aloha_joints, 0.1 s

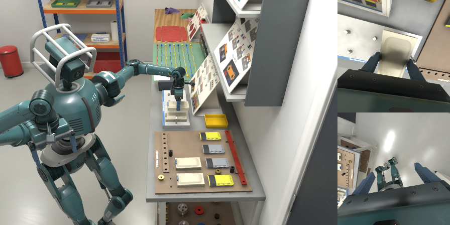R joints 150 58 -111 100 -53 115 -118, 349 -305 402, 0 1 -100, -30 -95 -1, 110. L joints 106 114 -100 108 -95 97 32, 243 569 112, 0 0 -100, 61 -79 0, 72. Torso joints 393. Base. Camera 1092 -704 1094, -48 67 -56, 81 59 1
[1.857, 1.987, -1.742, 1.886, -1.650, 1.690, 0.565, 0.65, 2.625, 1.009, -1.940, 1.741, -0.927, 2.001, -2.067, 1.00, 0.393, 0.000, 0.000, 0.000]

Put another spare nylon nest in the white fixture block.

[1.852, 2.075, -1.750, 1.829, -1.687, 1.672, 0.418, 0.56, 2.625, 1.009, -1.940, 1.740, -0.927, 2.002, -2.067, 1.00, 0.393, 0.000, 0.000, 0.000]
